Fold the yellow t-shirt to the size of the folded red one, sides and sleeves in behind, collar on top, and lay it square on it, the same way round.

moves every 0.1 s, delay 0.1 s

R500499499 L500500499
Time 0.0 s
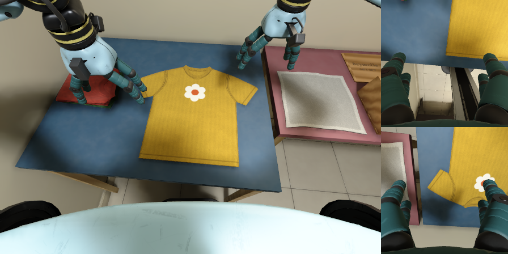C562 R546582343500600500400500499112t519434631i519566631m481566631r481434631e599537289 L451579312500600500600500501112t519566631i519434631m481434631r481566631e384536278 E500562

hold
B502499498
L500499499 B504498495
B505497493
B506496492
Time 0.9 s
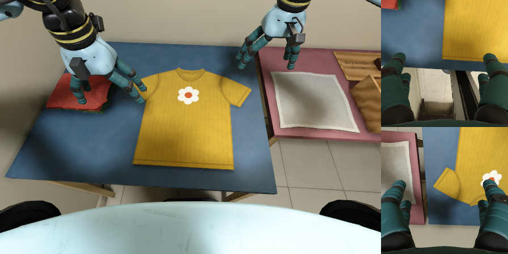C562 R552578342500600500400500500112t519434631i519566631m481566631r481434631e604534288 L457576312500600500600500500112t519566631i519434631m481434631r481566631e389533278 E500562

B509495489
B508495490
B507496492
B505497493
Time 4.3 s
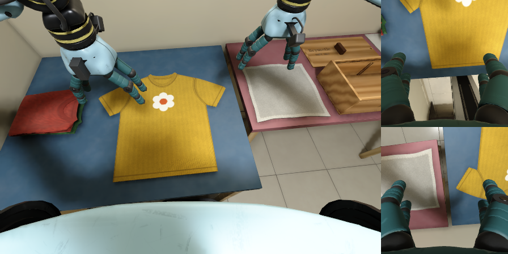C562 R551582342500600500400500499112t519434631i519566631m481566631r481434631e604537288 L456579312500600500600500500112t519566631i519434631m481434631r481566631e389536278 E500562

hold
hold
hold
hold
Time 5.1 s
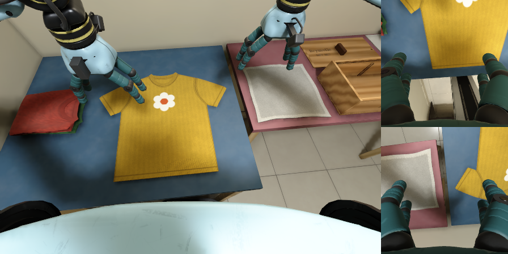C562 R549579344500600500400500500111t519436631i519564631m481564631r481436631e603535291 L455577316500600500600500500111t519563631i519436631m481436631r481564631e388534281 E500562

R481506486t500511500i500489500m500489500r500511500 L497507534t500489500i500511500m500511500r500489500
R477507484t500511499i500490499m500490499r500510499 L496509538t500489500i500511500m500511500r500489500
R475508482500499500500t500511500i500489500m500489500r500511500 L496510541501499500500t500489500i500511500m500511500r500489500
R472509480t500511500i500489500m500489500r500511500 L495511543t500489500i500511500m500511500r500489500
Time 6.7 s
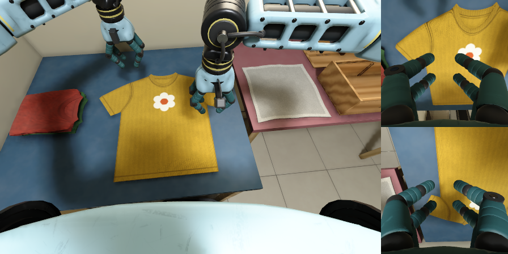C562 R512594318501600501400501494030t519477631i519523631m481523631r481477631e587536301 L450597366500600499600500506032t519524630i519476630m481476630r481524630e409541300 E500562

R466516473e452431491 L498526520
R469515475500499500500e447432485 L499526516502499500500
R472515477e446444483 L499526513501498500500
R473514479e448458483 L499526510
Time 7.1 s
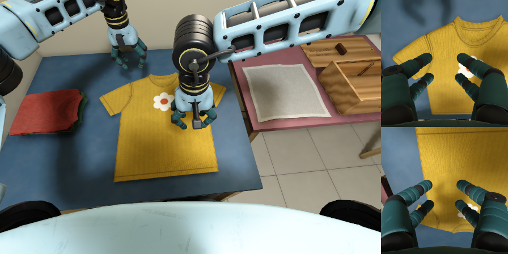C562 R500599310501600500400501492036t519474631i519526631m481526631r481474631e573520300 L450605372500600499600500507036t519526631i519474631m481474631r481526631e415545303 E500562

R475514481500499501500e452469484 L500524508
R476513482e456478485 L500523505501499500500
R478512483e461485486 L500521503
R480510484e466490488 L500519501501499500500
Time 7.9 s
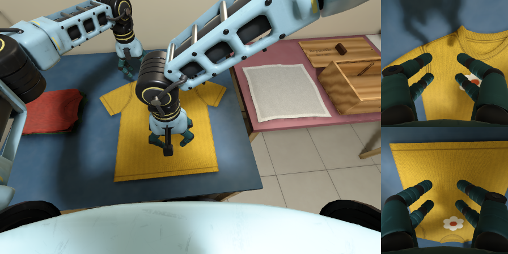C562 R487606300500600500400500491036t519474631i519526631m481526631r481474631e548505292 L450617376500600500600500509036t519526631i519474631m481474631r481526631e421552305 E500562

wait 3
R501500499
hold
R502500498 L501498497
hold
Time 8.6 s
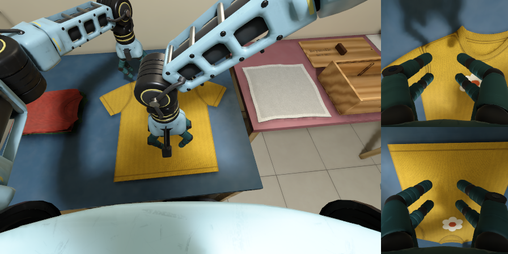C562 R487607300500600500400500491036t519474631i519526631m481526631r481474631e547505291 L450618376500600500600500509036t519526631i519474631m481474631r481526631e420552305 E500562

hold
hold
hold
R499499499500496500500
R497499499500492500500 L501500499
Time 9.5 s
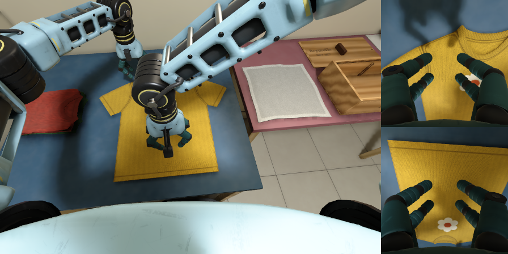C562 R486607299500600500402500482036t519474631i519526631m481526631r481474631e546506292 L450618375500600500600500509036t519526631i519474631m481474631r481526631e420552305 E500562

R492500498500485500500 L501501499
R492500498500484500500 L501501499
R491500498500483501500 L501502499
R491500498500483501500
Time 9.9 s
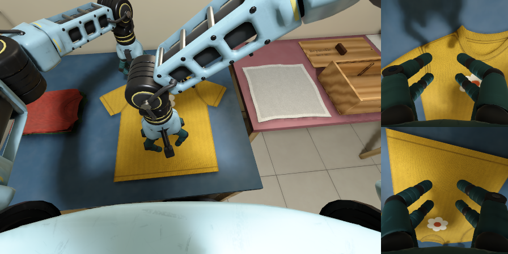C562 R483607299500600500406500467036t519474631i519526631m481526631r481474631e545507293 L450619376500600500600500509036t519526631i519474631m481474631r481526631e420552305 E500562

R491501497500482500500 L500502498
R491501496500481500500 L500502498
R490501496500480500500 L500502498
R490501496500479500500 L501502499
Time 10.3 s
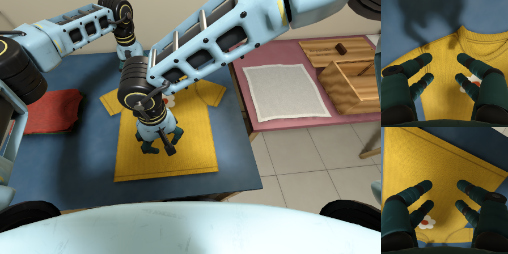C562 R480607299500600500412500452036t519474631i519526631m481526631r481474631e543510294 L450620376500600500600500509036t519526631i519474631m481474631r481526631e420553305 E500562

R491502496500479500500 L501502499
R491502496500478500500 L501503499
R490502495500477501500
R490502495500477501500 L501503499
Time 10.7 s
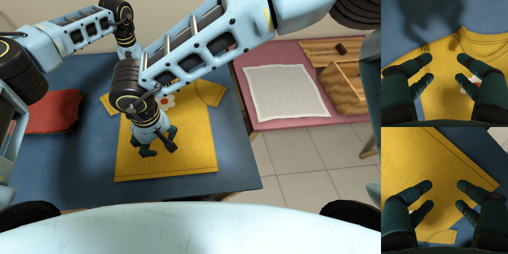C562 R477608298500600500427500431036t519474631i519526631m481526631r481474631e542512296 L450621376500600500600500509036t519526631i519474631m481474631r481526631e421553305 E500562

R490503494500477501500 L501502499
R490503494500476500500 L501503499
R490504494501475500500 L500502499
R490504494501475500500 L500503499
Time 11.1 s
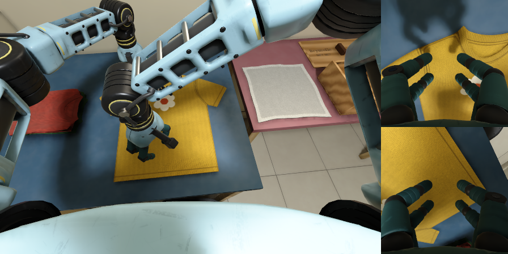C562 R473609296500600500447500415036t519474631i519526631m481526631r481474631e540515297 L450622376500600500600500509036t519526631i519474631m481474631r481526631e421554305 E500562

R490504494500475500500 L500503499
R490504493500474500500 L501503499
R491505493500474500500 L501502499
R491505493500474501500 L501502499
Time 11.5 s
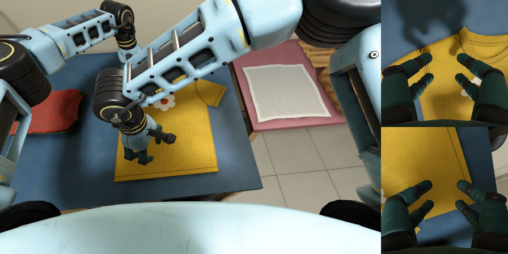C562 R470610295500600500469500405036t519474631i519526631m481526631r481474631e537519298 L450623376500600500600500509036t519526631i519474631m481474631r481526631e421554306 E500562

R491506493500474501500 L501503499
R491506493500474501500 L501503499
R492506493500473500500 L501503499
R492506493500473500500 L501503499
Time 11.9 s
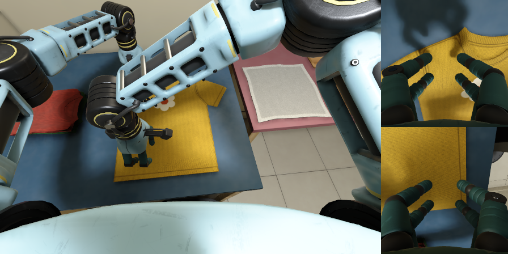C562 R467612293500600500500500400036t519474631i519526631m481526631r481474631e535522298 L450624376500600500600500509036t519526631i519474631m481474631r481526631e422555306 E500562

R493507493501473500500 L501503498
R493507493500474500500 L501503498
R493507493500474501500 L500503499
R493508493500474501500 L500503499
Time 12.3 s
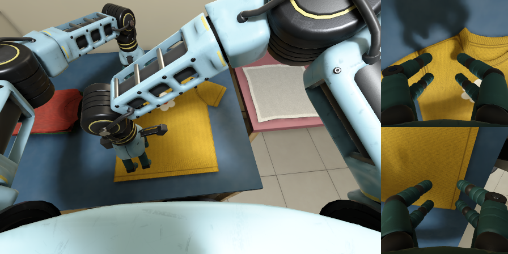C562 R464614291500600500525500403036t519474631i519526631m481526631r481474631e532525299 L450625376500600500600500509036t519526631i519474631m481474631r481526631e422555306 E500562

R494508494500474501500 L501503499
R495508494500474500500 L501502499
R495508494501475500500e496515503 L501502499
R496509494501475500500e498520505 L500502499
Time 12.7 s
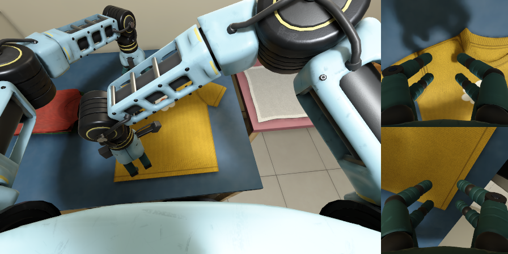C562 R462617289500600500554500416036t519474631i519526631m481526631r481474631e530529299 L450627376500600500600500509036t519526631i519474631m481474631r481526631e423556306 E500562

R496509494500476500500 L500503499
R496509495500476500500 L501503499
R497509495500477500500e498519503 L501503499
R497509495500477501500e500521504
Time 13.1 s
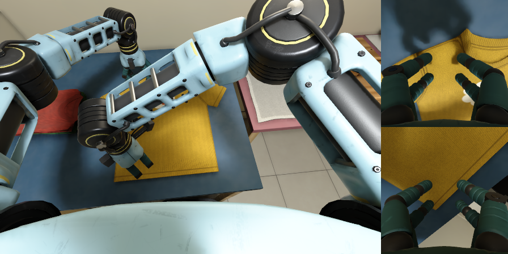C562 R460620288500600500574500433036t519474631i519526631m481526631r481474631e529534300 L450628376500600500600500509036t519526631i519474631m481474631r481526631e423557306 E500562

R498509496500478501500e499519503 L500502499
R498509497500478501500e499515502 L501502499
R498509497500479500500e497511500 L501502499
R498509497501480500500e499515501 L501502498
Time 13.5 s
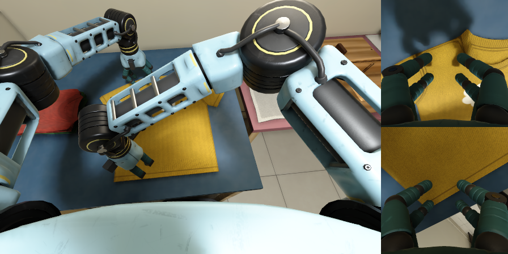C562 R459623287500600500588500453036t519474631i519526631m481526631r481474631e529540301 L450629376500600500600500509036t519526631i519474631m481474631r481526631e424557306 E500562

R499509497501481500500e501518502 L500502498
R499508497500481500500e502517502 L500502498
R500508497500482500500
R500508497500483500500 L501501499
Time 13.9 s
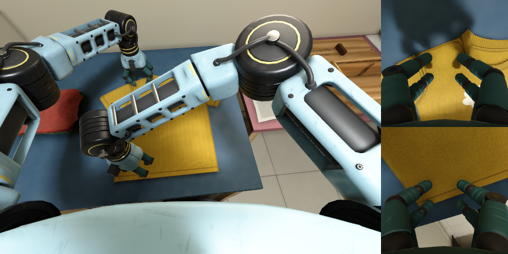C562 R459626286500600500596500473036t519474631i519526631m481526631r481474631e529544301 L450630376500600500600500509036t519526631i519474631m481474631r481526631e424558306 E500562

R500508498500484500500e500512501 L501501499
R500507498500485501500e502516501 L501501499
R500507499500486501500e504517502 L501501499
R501507499500486501500 L501501499
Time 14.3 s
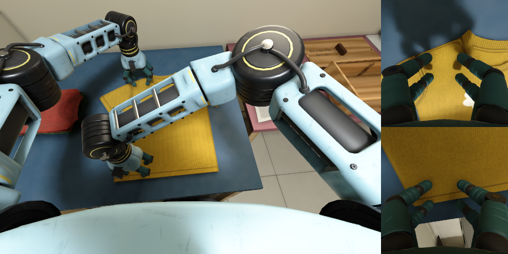C562 R458628286500600500599500489036t519474631i519526631m481526631r481474631e528548301 L449630376500600500600500509036t519526631i519474631m481474631r481526631e424558306 E500562

R501507499501487500500 L501501499
R501505499501488500500
R500504499 L501500498
R501502499500495500500
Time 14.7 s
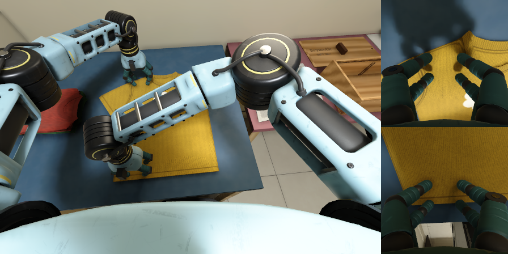C562 R458629286500600500600500504036t519474631i519526631m481526631r481474631e529550301 L449630376500600500600500509036t519526631i519474631m481474631r481526631e424558306 E500562

hold
hold
hold
hold
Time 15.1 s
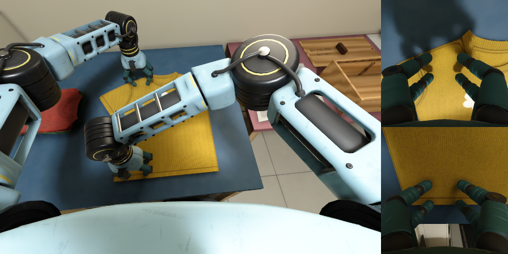C562 R461632280500600500599500510036t519474631i519526631m481526631r481474631e531552297 L451632371500600500600500510036t519526631i519474631m481474631r481526631e426560300 E500562

R500501499 L500500498
R500502499 L501501498
R501503499 L501503497
R501504499e502510500 L501504497
R501504499e502513500 L501504497
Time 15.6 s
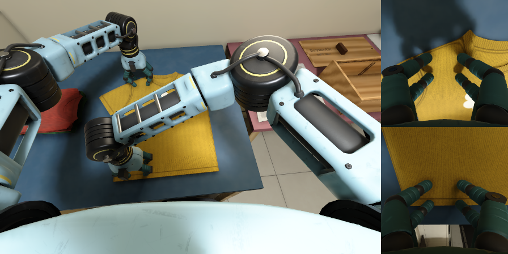C562 R460633280500600500599500510036t519474631i519526631m481526631r481474631e531553296 L451633371500600500600500510036t519526631i519474631m481474631r481526631e426560300 E500562

R501504499e503513500 L501504497
R501504499e502509500 L501504497
R501504499 L501503497
hold
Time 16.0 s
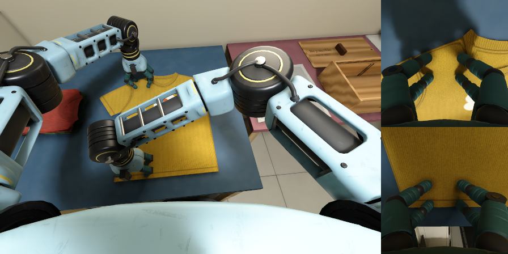C562 R458633285500600500600500510036t519474631i519526631m481526631r481474631e529555301 L450633376500600500600500509036t519526631i519474631m481474631r481526631e424559306 E500562

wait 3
Lm500500501r500500501
Rt500505500i500495500m500495500r500505500 Lt500495500i500504500m500504500r500496500
hold
Rt500505500 Lt500495500i500504500m500505500r500495500
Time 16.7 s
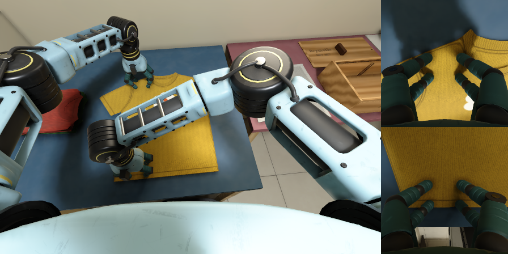C562 R458633286500600500600500510035t519475631i519526631m481526631r481474631e529555302 L450633376501600500600499509035t519525631i519474631m481474631r481526631e424559306 E500562

Rt500505500i500495500m500496500r500505500 Lt500495500i500504500m500505500r500495500
Rt500505500i500495500m500496500r500504500 Lt500495500i500504500
Rt500505500m500496500r500504500 Lt500495500i500504500m500504500r500495500
Rt500505500i500495500m500496500r500504500 Lt500495500i500504500m500504500r500495500
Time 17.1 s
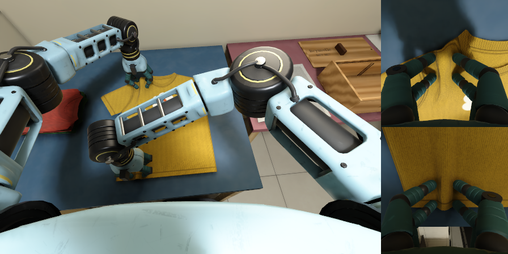C562 R458633286500600500600500510022t519482631i519520631m481520631r481480631e529555302 L450633376501600500600499509022t519518631i519480631m481479631r481520631e424559306 E500562

Rt500505500i500495500m500496500r500504500 Lt500495500i500504500m500504500
Rt500505500m500496500r500504500 Lt500495500i500504500m500504500r500495500
Rt500505500i500496500m500501500r500504500 Lt500495500i500504500m500504500r500496500
Rt500505500i500496500r500504500 Lt500495500i500504500m500504500r500496500
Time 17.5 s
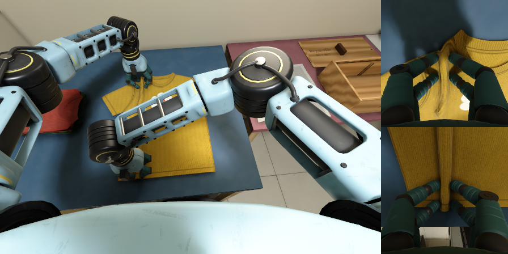C562 R458633286500600500600500510012t519487631i519515631m481516631r481485631e529555302 L450633376501600500600499509013t519513631i519484631m481483631r481515631e424559306 E500562

Rt500505500i500496500r500504500 Lt500495500i500504500m500504500r500496500
Rt500505500i500495500r500499500 Lt500495500i500499500m500499500r500496500
Rt500505500 Lt500495500r500496500
Rt500505500i500495500 Lt500495500r500496500
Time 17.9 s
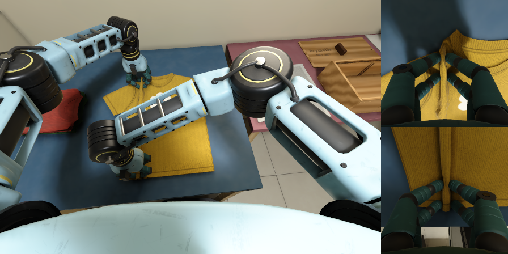C562 R458633286500600500600500510005t519492631i519513631m481518630r481487631e529555302 L450633376501600500600499509005t519507631i519486631m481486631r481511631e424559306 E500562

Rt500505500i500494500 Lt500495500r500496500
Rt500501500i500497500 Lt500495500r500496500
Rt500513493i500480490m500482493r500518492 L499502499t500494497i500509497m500508497r500492496
Rt500524484i500464475m500465481r500534479 Lt500482489i500529486m500528487r500474485
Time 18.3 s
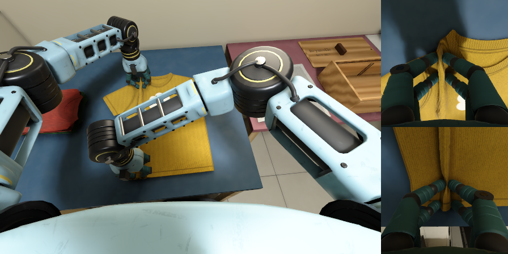C562 R458633286500600501600500510002t519494632i519512632m481518630r481486630e529555302 L450633376501600500600499509004t519503632i519483631m481484631r481507631e424559306 E500562

Rt500532475i500455461m500457468r500542466 Lt500473480i500543471m500541472r500462469
Rt500532476m500463472r500536471 Lt500470476i500546464m500542467r500461464
Li500545465
Rr500535471
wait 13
R501500500 L500498499
R501497500 L501495499
R502493500 L502492499
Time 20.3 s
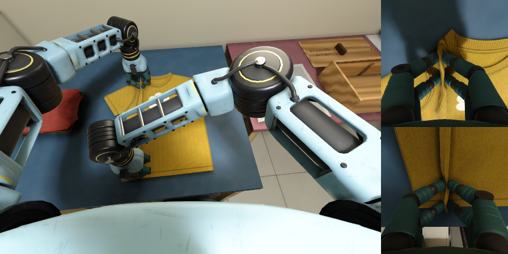C562 R458633286500600500600500510000t519495631i519511631m481510628r481494628e529555302 L450633376500600500600500509000t519502630i519486631m481488630r481505630e424559306 E500562

R503489499 L503488499
R505485499 L504485498
R506483499 L505482499
R508481500 L507480499
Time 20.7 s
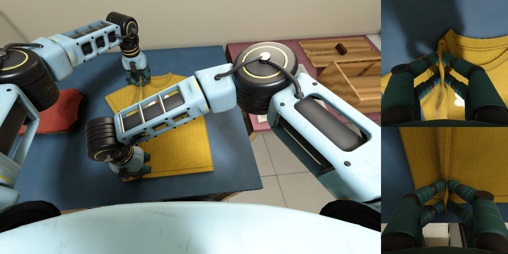C562 R459630285500600500600500510000t519495631i519511631m481510628r481494628e530554302 L451630375500600500600500509000t519502630i519486631m481488630r481505630e423558305 E500562

R509479500 L509478499
R511477500 L511476500
R513475500 L513474500
R515474500 L515474500
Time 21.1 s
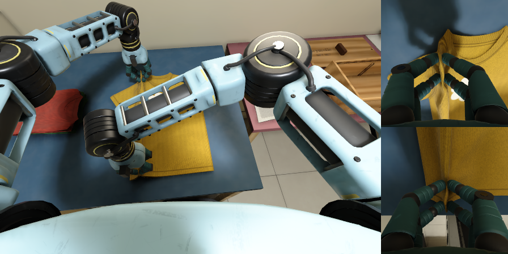C562 R462623286500600500600500510000t519495631i519511631m481510628r481494628e533550303 L453623376500600500600500509000t519502630i519485631m481488630r481505630e423555306 E500562

R516473500 L517473500
R517473500 L518473500
R518474500 L518473500
R518475500 L517474500
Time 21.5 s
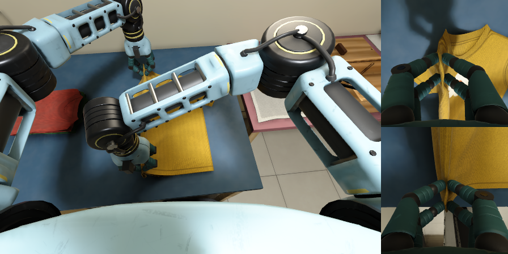C562 R466615286500600500600500510000t519495631i519511631m481510628r481494628e538546305 L458615376500600500600500509000t519502630i519485631m481488630r481505630e425551307 E500562

R517477500 L517476500
R516478500 L516478500
R514481501 L514481500
R510487500 L510486499
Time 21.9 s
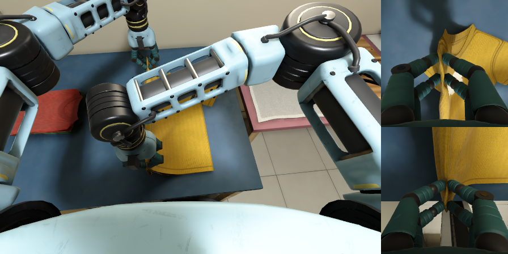C562 R471608286500600500600500510000t519495631i519511631m481510628r481494628e543542306 L463608377500600500600500509000t519502630i519485631m481488630r481505630e429548307 E500562

hold
hold
R501499499
hold
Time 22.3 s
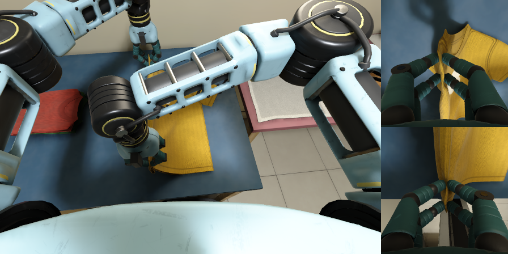C562 R473606287500600500600500510000t519495631i519511631m481510628r481494628e546541307 L464605377500600500600500509000t519502630i519485631m481488630r481505630e430547308 E500562

hold
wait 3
R502494499 L502494499
R504489498 L504489499
R506484498 L506483499
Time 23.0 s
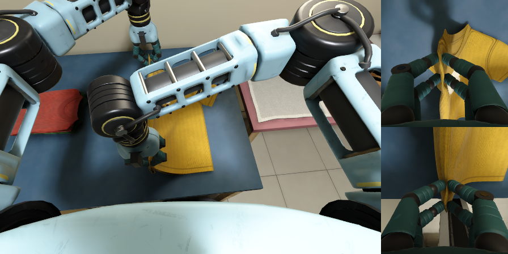C562 R473605287500600500600500510000t519495631i519511631m481510628r481494628e546541307 L464605377500600500600500509000t519502630i519485631m481488630r481505630e430547308 E500562

R507481498 L507481498
R507480498 L507479497
R507478498 L507478497
R508478497 L506477497500499500500
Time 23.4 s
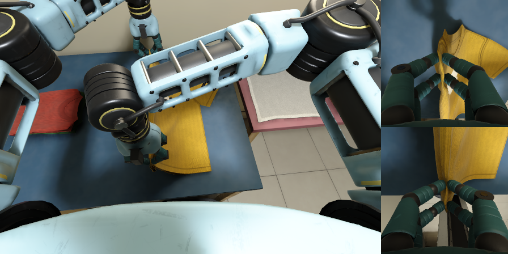C562 R475599286500600500600500510000t519495631i519511631m481510628r481494628e548538307 L466599377500600500600500509000t519502630i519486631m481488630r481505630e432544308 E500562

R510477497500499500500 L505476496500498500500
R515476497500496500500 L502475495500495500500
R519475498500493500500 L498475494500493500500
R523475498500491500500 L494474493500491500500
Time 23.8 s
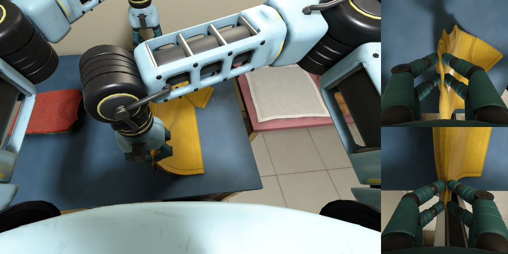C562 R477593286500600500599500511000t519495631i519511631m481510628r481494628e551535307 L468593376500600500599500511000t519502630i519485631m481488630r481505630e432541308 E500562

R525475498500489499500 L492474492500490500500
R527474498500488499500 L491474490500489500500
R528474498500488499500 L491473489500488500500
R529474498500488500500 L490474487500487500500
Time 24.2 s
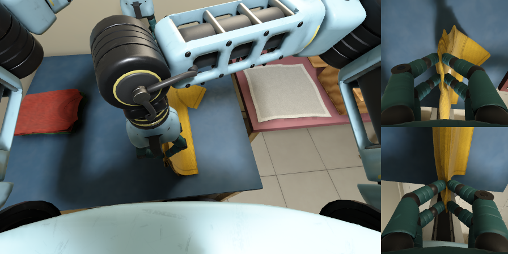C562 R486584286500600500597500523000t519495631i519511631m481510628r481494628e558532307 L465584374500600500597500522000t518502630i519485631m481488630r481505630e429537307 E500562

R529474499500488500500 L490473486500487500500
R529474499500487499500 L490474485499487500500
R529475499500486499500 L490474483499486500500
R529475499500486499500 L490475481499486500500
